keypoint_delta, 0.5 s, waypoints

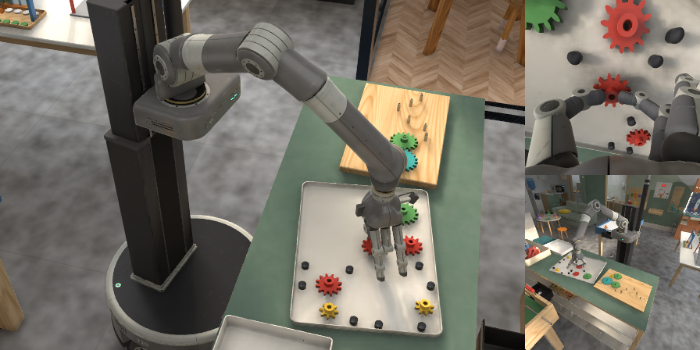R 297 1320 1176, 1 100 -4, 26 -4 -97, 18, tips 0 -22 157, 30 110 169, 0 18 159, -30 110 169. Base. Camera 1350, 0 67 74, 100 0 0

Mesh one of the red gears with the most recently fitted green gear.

R524432550504500485497501515t500505498i500491505m500493498r500491505 B500500500
